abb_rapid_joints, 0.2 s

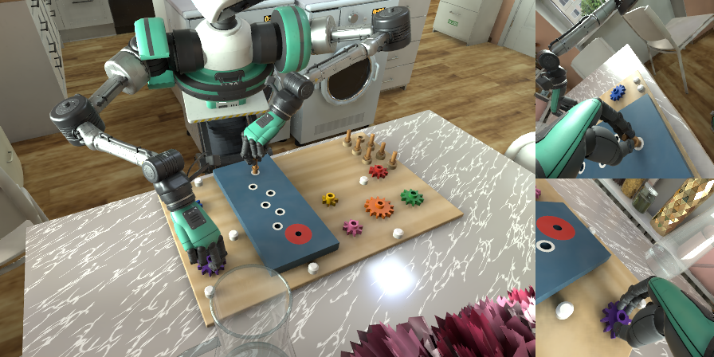R joints 89 44 -72 88 67 -60 18, 664 -156 809, 0 0 -100, 91 42 0, 18, tips 15 31 125, 24 63 125, 6 63 125, -10 41 66, -21 39 60. L joints -50 130 66 130 98 -36 1, 408 9 854, 2 -7 -100, -27 96 -7, 2, tips 15 -38 124, 24 -52 125, 6 -57 125, -10 -43 56, -22 -41 51. Torso joints 136. Base. Camera 1172 -166 1447, -74 20 -65, 27 96 0
T_ROB_R: MoveAbsJ [88.5,44.5,-71.8,87.7,66.7,-59.5,18.2], vmax, fine, tool0;
T_ROB_R: g_MoveTo 17.7;
T_ROB_R: Set_thumb [15.2,30.6,124.6];
T_ROB_R: Set_index [23.7,63.4,125.4];
T_ROB_R: Set_middle [6.0,63.3,125.4];
T_ROB_R: Set_ring [-9.7,40.6,66.1];
T_ROB_R: Set_little [-21.3,39.1,59.9];
T_ROB_L: MoveAbsJ [-49.7,129.8,65.8,129.9,97.8,-35.5,1.5], vmax, fine, tool0;
T_ROB_L: g_MoveTo 1.6;
T_ROB_L: Set_thumb [15.3,-37.6,123.8];
T_ROB_L: Set_index [23.5,-51.8,125.4];
T_ROB_L: Set_middle [6.3,-56.7,125.1];
T_ROB_L: Set_ring [-9.8,-43.4,55.5];
T_ROB_L: Set_little [-21.8,-41.4,50.7];
Set_torso [135.6];
Set_base [0.0,0.0,0.0];

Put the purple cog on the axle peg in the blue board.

T_ROB_R: MoveAbsJ [88.2,44.3,-72.0,87.3,66.6,-59.2,18.2], vmax, fine, tool0;
T_ROB_R: g_MoveTo 0.8;
T_ROB_R: Set_thumb [15.2,33.0,124.1];
T_ROB_R: Set_index [23.7,58.4,125.4];
T_ROB_R: Set_middle [6.0,59.5,125.3];
T_ROB_R: Set_ring [-9.7,40.7,66.1];
T_ROB_R: Set_little [-20.9,39.8,59.5];
T_ROB_L: MoveAbsJ [-48.2,130.6,63.2,129.7,98.3,-33.7,1.2], vmax, fine, tool0;
T_ROB_L: g_MoveTo 0.0;
T_ROB_L: Set_thumb [15.5,-48.9,119.8];
T_ROB_L: Set_index [22.8,-48.2,123.6];
T_ROB_L: Set_middle [5.9,-48.3,121.0];
T_ROB_L: Set_ring [-10.0,-42.8,55.7];
T_ROB_L: Set_little [-21.1,-40.6,51.6];
Set_torso [137.5];
Set_base [0.0,0.1,0.0];
